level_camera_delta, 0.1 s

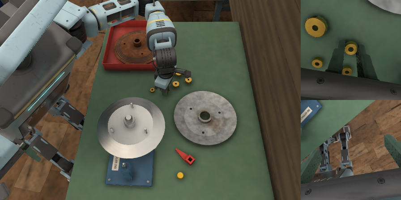R -329 527 143, 0 100 0, -49 0 -87, 110. L 18 855 604, 0 100 0, -44 0 -90, 21. Base. Camera 882, -5 84 55, 100 6 0

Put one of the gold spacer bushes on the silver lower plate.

R500500500 L499453495500506500479
